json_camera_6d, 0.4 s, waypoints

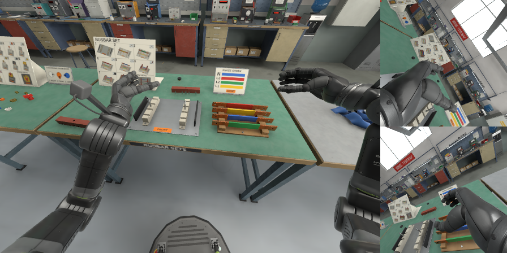R 299 -142 405, -83 -9 55, 43 -74 52, 58, tips 15 11 125, 21 83 126, 4 84 125, -12 84 122, -27 83 111. L -149 -152 409, 62 -63 47, 78 43 -46, 96, tips 15 12 123, 21 -106 124, 4 -106 125, -13 -107 122, -28 -104 102. Base. Camera 479, 0 -68 -74
{"right": {"position": [0.299, -0.142, 0.405], "rotation": [-0.361, -0.667, -0.652, 0.426, -0.740, 0.521], "gripper": 0.058, "thumb": [0.015, 0.011, 0.125], "index": [0.021, 0.083, 0.126], "middle": [0.004, 0.084, 0.125], "ring": [-0.012, 0.084, 0.122], "little": [-0.027, 0.083, 0.111]}, "left": {"position": [-0.149, -0.152, 0.409], "rotation": [-0.089, -0.653, -0.752, 0.779, 0.425, -0.461], "gripper": 0.096, "thumb": [0.015, 0.012, 0.123], "index": [0.021, -0.106, 0.124], "middle": [0.004, -0.106, 0.125], "ring": [-0.013, -0.107, 0.122], "little": [-0.028, -0.104, 0.102]}, "base": [0.000, 0.000, 0.000]}

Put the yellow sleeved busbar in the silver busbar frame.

{"right": {"position": [0.292, -0.140, 0.465], "rotation": [-0.488, -0.634, -0.600, 0.347, -0.772, 0.533], "gripper": 0.047, "thumb": [0.015, 0.016, 0.125], "index": [0.021, 0.076, 0.126], "middle": [0.004, 0.077, 0.125], "ring": [-0.012, 0.076, 0.122], "little": [-0.027, 0.090, 0.109]}, "left": {"position": [-0.149, -0.152, 0.409], "rotation": [-0.090, -0.652, -0.753, 0.779, 0.425, -0.461], "gripper": 0.096, "thumb": [0.015, 0.012, 0.123], "index": [0.021, -0.106, 0.124], "middle": [0.004, -0.106, 0.125], "ring": [-0.013, -0.107, 0.122], "little": [-0.028, -0.104, 0.102]}, "base": [0.000, 0.000, 0.000]}
